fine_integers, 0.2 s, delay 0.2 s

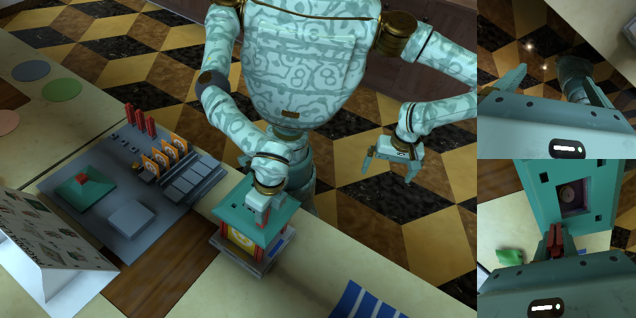R 579 -13 226, 0 1 -100, -91 41 0, 22. L 348 296 218, -1 -1 -100, 0 -100 1, 110. Base. Camera 1108 12 1009, -66 -12 -74, -23 97 5
57947,-1266,22591,-17033,26354,76,2170,34767,29635,21807,31334,10,-129,11000,0,0,0

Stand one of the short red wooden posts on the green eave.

57990,-1245,22537,-17027,26363,83,3970,34805,29629,21787,31336,9,-134,11000,-4,2,0
